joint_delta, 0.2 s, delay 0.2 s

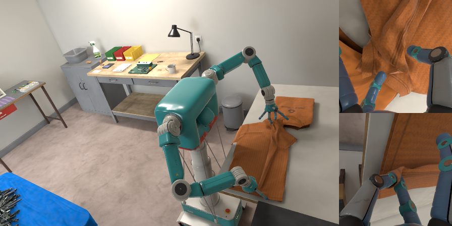R joints 31 52 -43 103 67 -63 -19, 457 -226 845, 22 41 -88, 41 78 47, 0, tips 0 -2 123, 75 0 122, 0 4 127, -75 0 122. L joints 90 75 -123 110 -90 29 -52, 432 349 879, 19 -21 -96, -18 -97 17, 48, tips 0 31 123, 96 0 108, 0 -31 123, -96 0 108. Torso joints 494. Base. Camera 729 -1076 2000, -54 65 -54, 84 49 -23

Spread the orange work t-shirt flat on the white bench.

Rt500530473i501500500m500451452r500500500 L547529531508565567461500t500500500i500500500m500500500r500500500 B500500500
